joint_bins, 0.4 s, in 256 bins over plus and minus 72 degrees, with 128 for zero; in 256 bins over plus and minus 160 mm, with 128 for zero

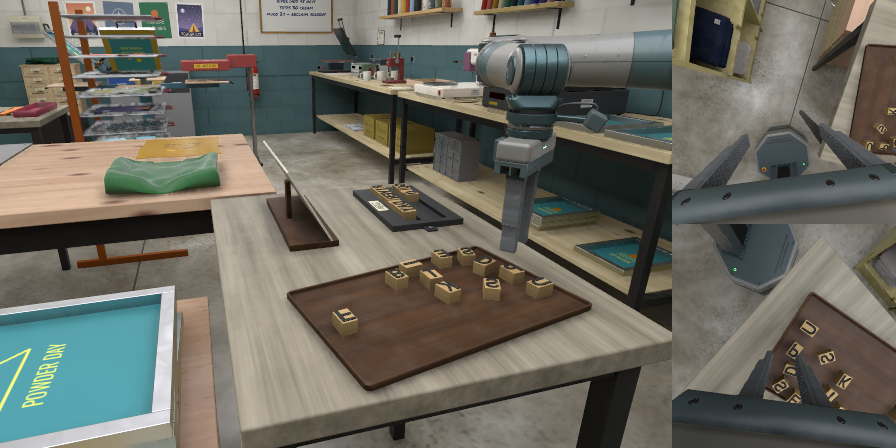R joints 48 88 -49 134 -92 90 124, 376 -452 65, 0 0 -100, 98 21 0, 41. L joints 101 3 -82 85 -80 99 -97, 565 -98 219, 0 0 -100, 0 -100 0, 128. Torso joints 682. Base. Camera 1047 -86 361, -59 -72 -35, -77 64 -1

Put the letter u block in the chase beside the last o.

133 112 125 130 123 136 175 81 128 128 128 128 128 128 128 255 128 128 128 128
